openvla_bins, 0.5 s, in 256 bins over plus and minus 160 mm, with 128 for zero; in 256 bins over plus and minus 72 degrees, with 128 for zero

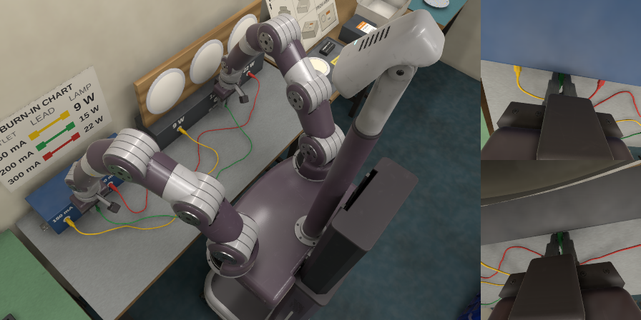R -65 -212 1409, -19 44 88, 65 -62 45, 12. L -439 141 1150, -19 44 88, 65 -62 45, 11. Base. Camera 1118, 6 -55 -84

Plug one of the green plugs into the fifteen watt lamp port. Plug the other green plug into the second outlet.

128 126 128 128 128 128 0 127 126 128 128 128 128 0 128 128 128
